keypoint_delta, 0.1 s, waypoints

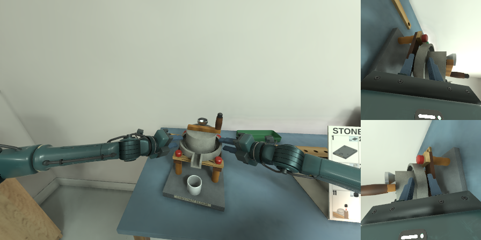R 181 329 425, -54 36 76, 50 86 -5, 35. L -14 329 444, 67 35 65, 50 -87 -5, 36. Base. Camera 475, 0 45 89, 100 0 0

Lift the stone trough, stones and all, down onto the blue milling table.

R490502507500502499500502498 L510502504500502500500502500 B500500500
